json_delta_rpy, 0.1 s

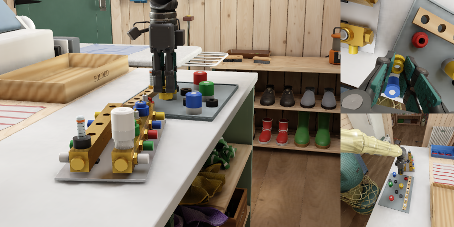R 667 1 83, -1 0 -100, -2 -100 0, 20. Camera 471 1144 350, 15 -95 -28, -99 -15 -2

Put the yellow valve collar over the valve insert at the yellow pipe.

{"arm": {"position": {"x": 4.0, "y": 12.4, "z": 10.6}, "rotation": {"roll": 0.2, "pitch": 0.0, "yaw": 6.1}, "grip": 0.00}}
